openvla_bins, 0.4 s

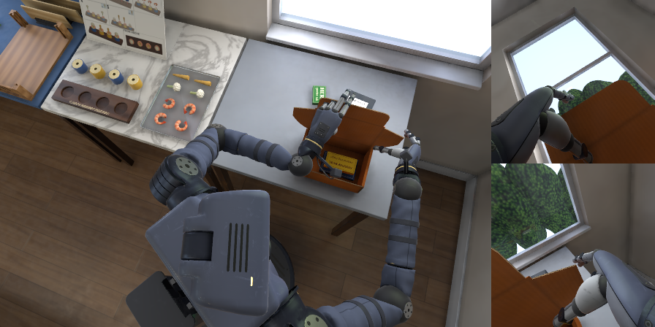R 489 -75 1060, -30 -49 82, 91 -42 8, 96, tips 15 -12 123, 23 106 124, 6 106 125, -10 40 67, -22 39 60. L 299 -167 980, 55 -57 61, -17 64 75, 96, tips 15 12 123, 23 -104 125, 6 -106 126, -10 -40 66, -22 -39 59. Base. Camera 2010, -7 -34 -94

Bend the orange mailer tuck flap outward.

128 128 128 128 128 128 255 128 128 128 128 128 128 128 128 128 128 128 128 128 128 128 128 128 130 128 128 128 255 128 128 128 128 128 128 128 128 128 128 128 128 128 128 128 128 128 128
